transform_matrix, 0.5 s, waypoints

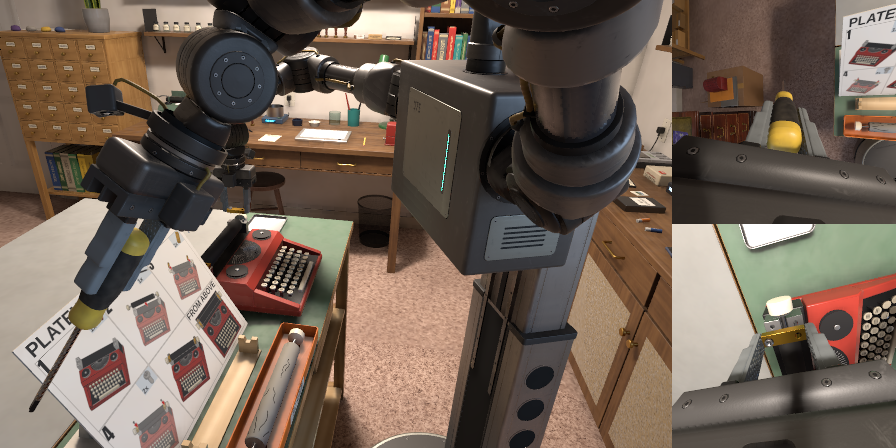R 469 -494 950, 0 0 -100, -94 34 0, 51. L 564 321 1246, 56 15 -82, -48 -74 -47, 29. Base. Camera 437 704 1472, -19 -88 -44, -98 20 2
right matrix: -0.344 -0.939 0.000 0.469 -0.939 0.344 0.004 -0.494 -0.004 0.001 -1.000 0.950; gripper: 0.051
left matrix: 0.675 -0.481 0.559 0.564 -0.654 -0.742 0.150 0.321 0.343 -0.467 -0.815 1.246; gripper: 0.029
base: 0.000 0.000 0.000

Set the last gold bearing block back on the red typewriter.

right matrix: -0.344 -0.939 0.000 0.468 -0.939 0.344 0.004 -0.494 -0.004 0.001 -1.000 0.935; gripper: 0.042
left matrix: 0.675 -0.481 0.560 0.564 -0.654 -0.742 0.151 0.320 0.343 -0.468 -0.815 1.246; gripper: 0.000
